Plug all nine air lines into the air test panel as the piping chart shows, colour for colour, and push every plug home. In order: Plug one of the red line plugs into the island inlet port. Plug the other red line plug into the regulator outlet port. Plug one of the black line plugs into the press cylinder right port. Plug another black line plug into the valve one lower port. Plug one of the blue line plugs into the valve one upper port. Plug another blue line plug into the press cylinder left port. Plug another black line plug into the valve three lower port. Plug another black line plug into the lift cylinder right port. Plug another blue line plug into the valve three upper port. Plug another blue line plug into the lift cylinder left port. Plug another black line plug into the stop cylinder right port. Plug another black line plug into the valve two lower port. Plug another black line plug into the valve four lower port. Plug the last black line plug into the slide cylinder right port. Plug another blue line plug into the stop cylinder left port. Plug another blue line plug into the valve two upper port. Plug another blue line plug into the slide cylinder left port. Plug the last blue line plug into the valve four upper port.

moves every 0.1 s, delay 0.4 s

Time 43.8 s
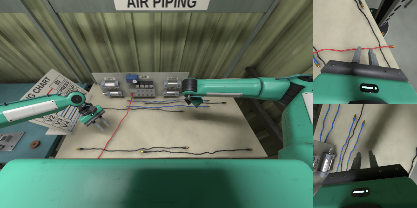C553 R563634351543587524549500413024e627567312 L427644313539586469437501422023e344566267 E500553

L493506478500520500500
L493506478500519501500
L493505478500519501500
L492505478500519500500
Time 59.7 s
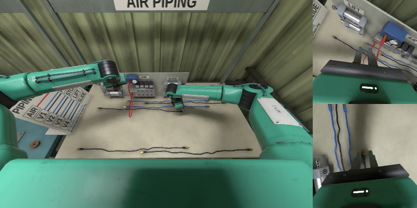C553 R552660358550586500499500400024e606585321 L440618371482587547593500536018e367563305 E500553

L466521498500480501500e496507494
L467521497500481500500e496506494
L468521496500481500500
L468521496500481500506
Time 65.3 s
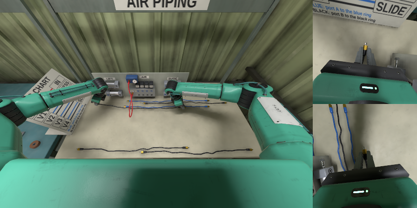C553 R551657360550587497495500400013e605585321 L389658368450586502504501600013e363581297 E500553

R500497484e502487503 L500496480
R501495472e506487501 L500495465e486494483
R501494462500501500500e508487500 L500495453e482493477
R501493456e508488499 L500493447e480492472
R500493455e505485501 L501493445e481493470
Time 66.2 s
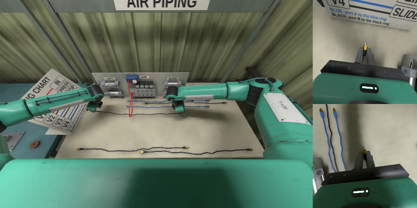C553 R551655342550587498495500400013e609576322 L389656347450586503505500600013e352577282 E500553

R480464500499483500500e480465512 L507469497500516500500
R476465505499481500500e476463513 L508468502500518500500
R471471510500481500500e472471512 L511470506500518500500e498493496
R466480513500481500500e470483511 L514473509500518500500e499494500
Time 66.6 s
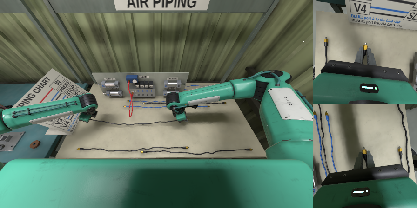C553 R549649331550587502502501400013e608569324 L389651332450587506512500599013e347573274 E500553

R461488516500480500500e466490511 L519479514500519501500e502496508
R457492518501480501500 L523484518500519500500
R456494518501481501500 L526489521500518500500
R456494518500480501500 L527491522500518500500
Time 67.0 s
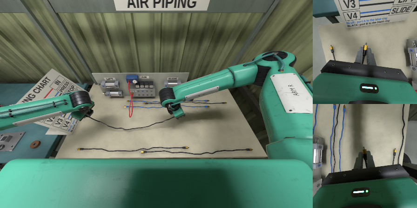C553 R536634333548587516532500405013e596553330 L393637334454587520539500592013e345568270 E500553

R456493518500480501500 L528491522501519500500
R456493517501480501500 L528491522501519500500
R456493516501481501500 L527492521500518500500
R456493517500480501500 L527494521500518500500e509499518
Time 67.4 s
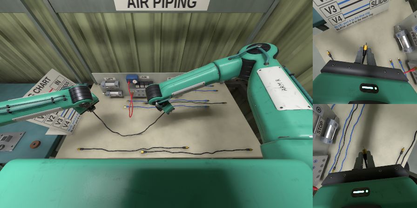C553 R518631341541586529558500419013e581551333 L403631342461587531563501578013e348568276 E500553

R458496518500480500500 L524501521501519500500e507499514
R460501518500480500500e476508500 L520509519501519500500
R464510518500481501500e482515501 L516517518500518499500e504506506
R469519519500481501500 L513523517500518499500e503504504
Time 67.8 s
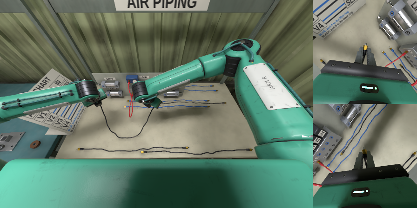C553 R501629348532587539577500436013e570549334 L413628350469587540580501560013e351568282 E500553

R473526521501480501500 L512526517500519500500
R476533521500480501500 L512528516500518500500
R477534522500482501500 L511527517500517499500
R479534522500485501500 L510527517501514499500
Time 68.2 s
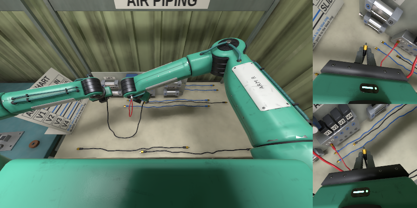C553 R483629356520587545592499461013e560551335 L422631359482587546593501536013e353568286 E500553

R484533521500489501500 L508528518501510500500
R489530520501494501500 L506526518500506500500
R495526519 L504522517
R500520516500499501500 L503517515
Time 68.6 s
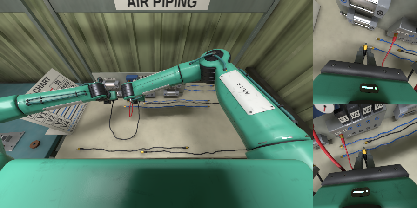C553 R470644367505587549600499491013e552562334 L427645368496587549600500507012e356573289 E500553

R502513511 L502511510
R502507505 L501506505e505501506
R501503501
hold
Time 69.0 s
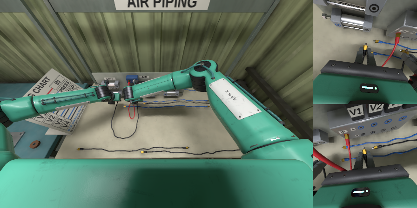C553 R466656375501586550600500499013e549568333 L429655375500587550600500499012e360577293 E500553

hold
hold
R502498502 L500499504
R502497506 L499498508
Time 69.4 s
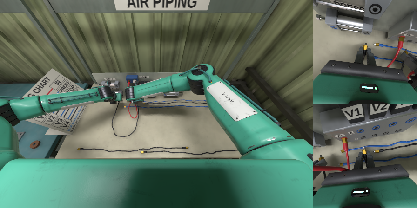C553 R466660379500587550600500500013e548571332 L429659378500587550600500499012e362579295 E500553

R502497511 L499498513
R502496514 L499498515
R502496514 L499498515
R502497513 L501498513501500500500
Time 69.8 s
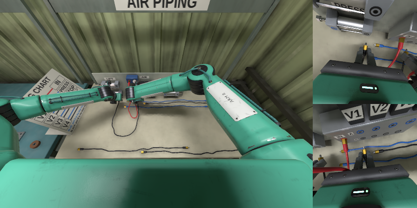C553 R466660380500587550600500500013e548571332 L429659380500587550600500499012e362579296 E500553

R501498511 L501498511
R501499511 L501498511
R501499511 L501498511
R501499510 L501498510
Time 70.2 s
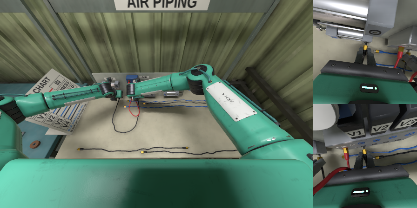C553 R466659386500587550600500500013e547571332 L428659386500587549600500500013e364579298 E500553

R501499507
hold
hold
R501499502 L500498502
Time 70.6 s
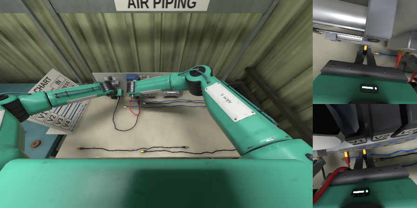C553 R466659389500587549600500500013e546572333 L428659389500587549600500499012e366579302 E500553

R501499497 L500498498
L501498497
R502499497
L501498498
hold
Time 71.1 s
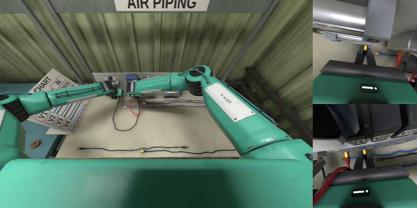C553 R466659389500587550600500500013e546572333 L428659389500587549600500499012e365579300 E500553

R501499497500501500514 L501498498500500500514
R501499497499501500511 L501498498500500500511
hold
hold
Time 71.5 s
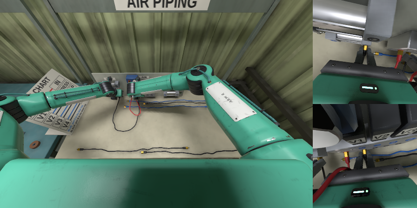C553 R466659387500586550600500500013e547572332 L428659388500587550600500499012e365579299 E500553

R501498499 L501499498
R501493497 L501494496e500495502
R502487492 L500488491
R503480482500501500500 L499481482
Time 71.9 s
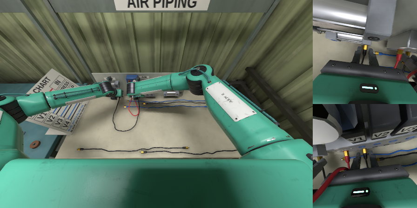C553 R466659387500587550600500500027e547572332 L428659388501587550600500499023e365579299 E500553

R503475471500502500500 L496477472
R505474461500506500500 L489479465
R510476456500510500500 L480484464
R518482461500514500500 L468490472
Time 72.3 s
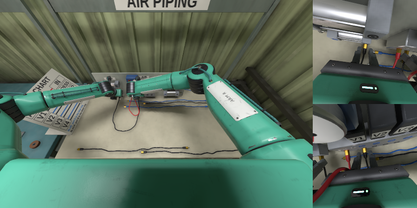C553 R467656386500587550600500499024e548570332 L428656386501587550600500499023e364577298 E500553

R529488471499517499500 L459494482e480487467
R542495486499518499500 L459496490e484488471
R552499498500518500500 L466496495e489491478
R559502505500519500500 L479498496500500501500
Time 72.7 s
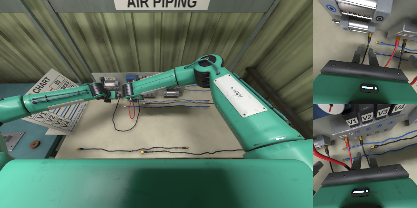C553 R469646371504586550600501491024e552562334 L423648373501587550600500499023e355573287 E500553

R560503506499518500500 L491498498
R560503506500518500500 L497499498
R559503506500518499500 L499499499
R558503506500518499500
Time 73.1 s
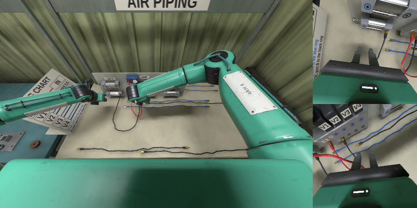C553 R485643364517586548594500466024e562559335 L406647368501587550600499499023e348568274 E500553

R557503506500518500500
R557503506500518500500
R559502506500518500500
R559502506500518499500
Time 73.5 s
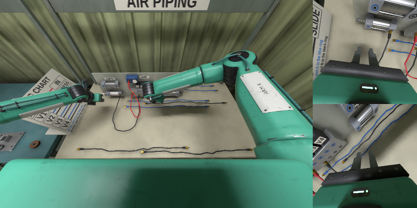C553 R510645367529587541582500443024e579559334 L403646367500587550600500499023e346567272 E500553

R558503506500518499500
R557503506500518500500
R558503506500518500500
R558503506500518500500
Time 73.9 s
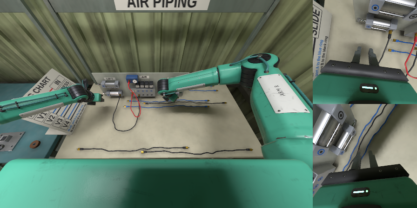C553 R538647371539587531561501421024e599559328 L403646367500587550600500499023e346567272 E500553

R558503506500518500500
R556502506500517500500
R556502505500517499500
R556504506500516499500
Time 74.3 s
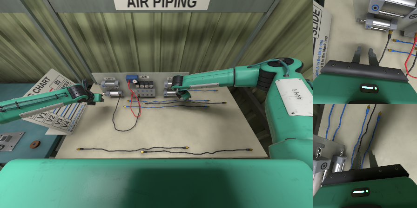C553 R559648373545587520541500409024e610560324 L402646367500587550600500499023e346567272 E500553

R554506508500514500500
R547511513500510500500e505505496
R539516517501506500500
R524516517
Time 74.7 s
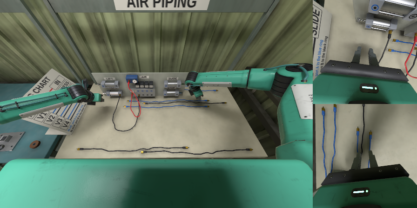C553 R584650376549587508515500401024e620561317 L402646367500587550600500499023e346567272 E500553

R514514514
R505508509
R502502502
hold
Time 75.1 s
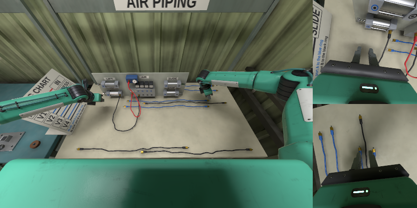C553 R604655382550587499499500400024e624563314 L402646367500587550600500499023e346567272 E500553

hold
hold
hold
hold
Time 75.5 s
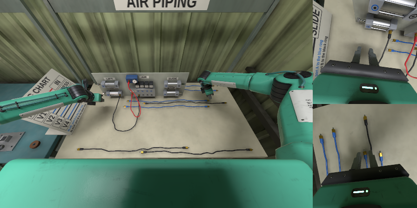C553 R608659386550587499499500400024e622566315 L402646367500587550600500499023e346567272 E500553

hold
R499499499
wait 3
R500507500
R499515502500499500500
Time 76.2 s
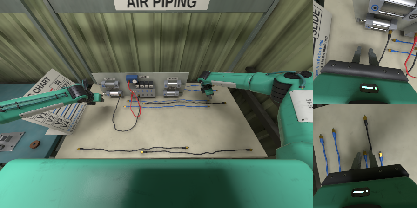C553 R608659386550587500499500400024e622566315 L402646367500587550600500499023e346567272 E500553

R499522503
R499524503
R499520501
R500513500
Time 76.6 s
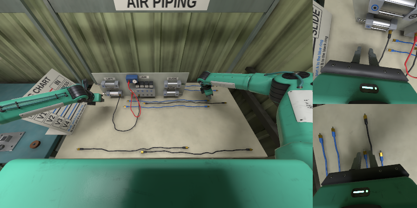C553 R608661386550587500499500400024e622567315 L402646367500587550600500499023e346567272 E500553

R501505499
R500501499
hold
R500500499500499500476
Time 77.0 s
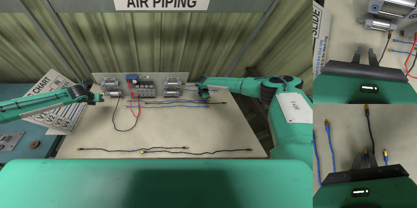C553 R607670387550587500500500400024e618573317 L402646367500587550600500499023e346567272 E500553

hold
R501499498500500500500
hold
R501498499
R500494499
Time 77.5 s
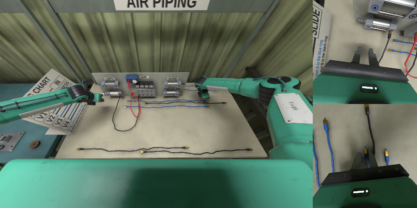C553 R607671388550587500501500400021e617574317 L402646367500587550600500499023e346567272 E500553

R500488499
R500478499
R500471499
R500477499
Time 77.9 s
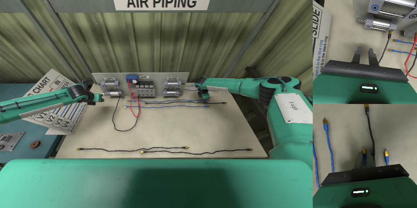C553 R607671387550587500501500400013e617574317 L402646367500587550600500499023e346567272 E500553

R500488499
R501496499
hold
hold
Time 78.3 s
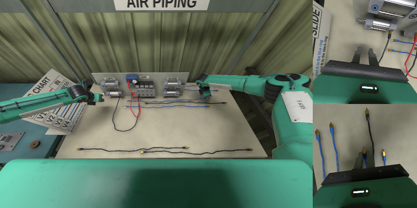C553 R607663387550587501501500400013e620569316 L402646367500587550600500499023e346567272 E500553

hold
R498492496 L508494498500499500500
R496483493500501501500 L517489497500498500500
R493472489500502503500 L529482496500496500500
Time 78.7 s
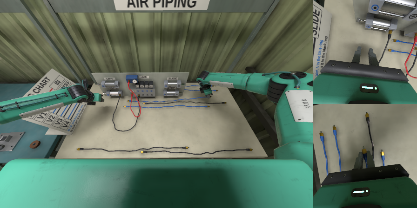C553 R607660388550587500501500400013e621568316 L402646367500587550600500499023e346567272 E500553

R490464484500502504500 L539477495500492500500
R488458482500502504500 L544473495500488500500
R487454481500502505500 L547471494500486500500e523502541
R487453481500503505500 L547471494500485500500e526499544
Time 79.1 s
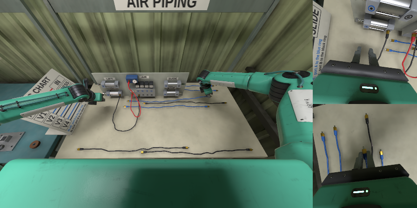C553 R606657386550587500500500400013e622566315 L406645367500587550600500501023e346567273 E500553

R487453481500503504500e511478490 L547471494500485500500e532499547
R487454481500503504500e509479490 L547472494500485501500e537499548
R486455480500503504500e509481490 L547472494500485501500e541497548
R486456477500502505500e509484489 L547472494500485500500
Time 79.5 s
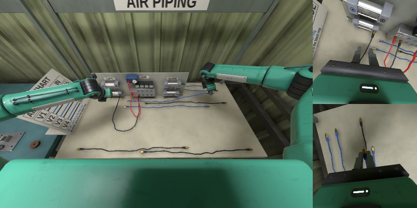C553 R601640380544590500498501400013e629557310 L423634365492587549599500517023e353569286 E500553

R486458474499502505500e510484487 L547471493500485500500
R486460470499503505500 L547471493500485500500
R486462466500503504500 L548471493500484500500e555477538
R486463466500502504500e505495492 L547472493499485500500e555458533
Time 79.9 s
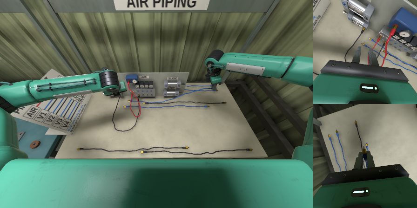C553 R595620372538592499493502400013e635548304 L444622363480586546592500538023e367567306 E500553

R485463465500502504500e508489487 L546471493500485500500e556449526
R485464465500503505500e507485486 L546473493500485500500e557448519
R484463464500503505500 L544476493500485500500e557449512
R485462465499503505500 L536487495500485500500e550464507
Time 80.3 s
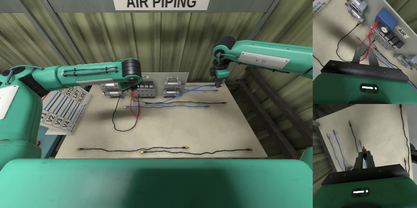C553 R589603359532595498490501401013e640541297 L465610360471587540581500559023e389562323 E500553

R484462465499502505500 L527504498500485500500e541481505
R484464467499502504500 L514526503500487499500e529491503
R484466469500503504500 L504543507500490499500e519507504
R487472474500502503500 L499552509500493499500e512524506
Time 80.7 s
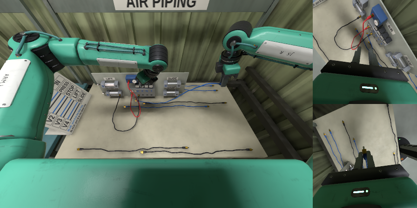C553 R583588345526597498487502401013e643536290 L484598358462586533566500575023e413540331 E500553

R490479481500501502500e500488494 L499554509
R494488490e500488495 L499555509
R497495495499501501500e499492497 L500555509
Re500497499 L500555509e508544503
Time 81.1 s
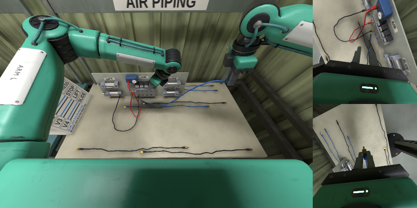C553 R576573331519598497483501401013e645531286 L492608359456586525550500587023e427536333 E500553

L499555509e506543501
L499551508e510537500
L499544507e512531499
L499532505e507524498
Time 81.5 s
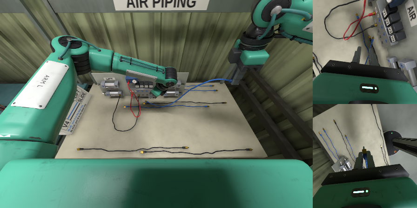C553 R574568326517598497482500402013e645527283 L492632363455586523547500588023e432549335 E500553

L499518503e506512499
L499508500e505506500
L499501499
hold
